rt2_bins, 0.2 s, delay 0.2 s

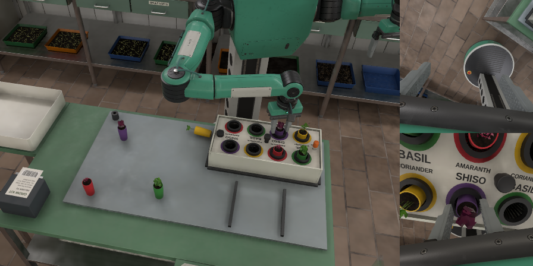R 503 -55 116, -1 -1 -100, 0 -100 1, 42. L 398 332 338, 0 0 -100, 0 -100 0, 110. Base. Camera 1403 -512 1110, -68 12 -73, 17 99 1

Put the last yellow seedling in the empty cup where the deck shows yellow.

0 126 124 155 128 126 130 151 128 128 128 128 128 128 0 128 128 128
